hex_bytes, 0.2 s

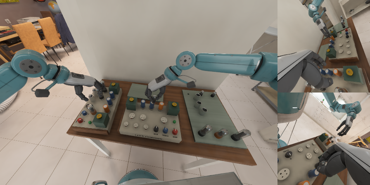R 81 376 314, 0 100 0, -99 0 -10, 12, tips 15 32 124, 22 59 125, 4 59 125. L -216 336 293, -1 100 0, -85 0 -53, 45, tips 15 -17 124, 21 -77 125, 4 -77 125. Base. Head -6 47. Camera 550, 0 73 69, 100 0 0

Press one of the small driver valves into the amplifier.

87491382B808807632FF980080080080080080080080080080080080080080080088B800800800800800800800800800800800800800800
